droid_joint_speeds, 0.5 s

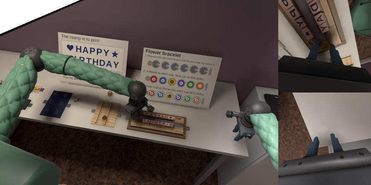R joints 98 90 -98 109 90 -90 -75, 599 -663 876, 0 0 -100, 100 7 0, 36. L joints 93 15 -97 111 -89 83 150, 599 -158 846, -1 -1 -100, -82 57 0, 33. Torso joints 541. Camera 58 -281 1724, 62 13 -78, 24 -97 3

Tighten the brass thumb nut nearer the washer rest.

[0.00, 0.00, 0.00, 0.00, 0.00, 0.00, 0.00, 0.67, 0.00, 0.00, 0.00, 0.00, 0.00, 0.00, 0.27, 1.00, 0.000]
